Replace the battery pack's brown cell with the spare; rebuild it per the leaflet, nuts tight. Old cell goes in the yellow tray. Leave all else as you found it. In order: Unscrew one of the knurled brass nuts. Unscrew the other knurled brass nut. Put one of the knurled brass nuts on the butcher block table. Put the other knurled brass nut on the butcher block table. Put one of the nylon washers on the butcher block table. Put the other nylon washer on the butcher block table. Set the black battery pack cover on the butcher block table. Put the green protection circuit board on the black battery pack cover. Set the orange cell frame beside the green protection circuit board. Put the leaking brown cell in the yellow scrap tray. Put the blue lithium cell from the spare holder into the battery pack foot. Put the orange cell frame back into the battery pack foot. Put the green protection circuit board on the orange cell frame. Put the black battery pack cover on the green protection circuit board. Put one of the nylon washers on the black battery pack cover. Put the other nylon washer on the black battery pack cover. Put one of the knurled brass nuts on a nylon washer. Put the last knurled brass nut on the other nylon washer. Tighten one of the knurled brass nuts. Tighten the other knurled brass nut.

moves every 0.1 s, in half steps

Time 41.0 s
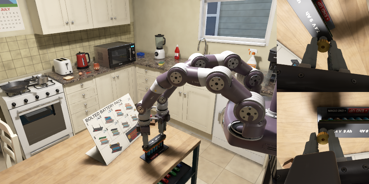C524 R526679503501600500442500419025e576573502 L500679477500600500507500400025e542571453

hold
hold
L502498499
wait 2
R505492502500508500500 L501492497500510500500
R511488503500520500500 L498488496500522500500
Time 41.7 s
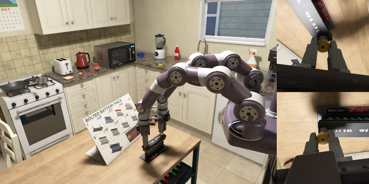C524 R527678503501600500440500420025e576572502 L499679477500600500505500400025e542571453

R519490510501542502500 L494490492500544500500
R526496516501560502500 L489494488500564500500
R528498519500572500500 L487498484500576500500
R528502519502576499500 L485498483500580500500
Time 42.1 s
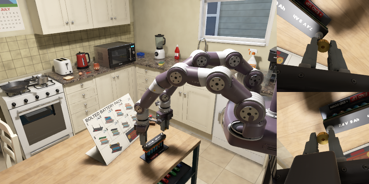C524 R531677506500600500414500450025e578569504 L497678474500600500464500407025e541571451

R531512520502576499500 L485500483500580500500
R533522521502576499500 L485500485500580500500
R533540521500576500500 L487502484501580502500
R533554521500576500500 L487502484501580502500
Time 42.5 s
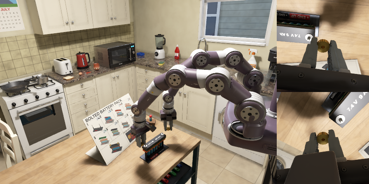C524 R537683510500600500400500503025e579570507 L493678471500600500418500443025e539572449

R533564521500576500500 L487508484500580500500
R531564520503576501500 L485516483500580500500
R531566520503576501500 L485530483500580500500
R527564517501572502500 L485542483501580502500
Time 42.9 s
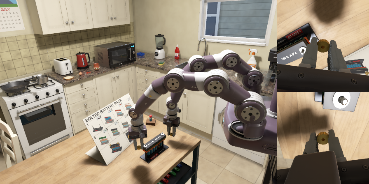C524 R543697514500600500417500556025e577579510 L490682467500600500400500497025e536577447

R520558512500546500500 L486558482501582502500
R510548506500518500500 L486566482501580502500
R505532502 L485572485501580502500
R502516499 L488572486501576502500
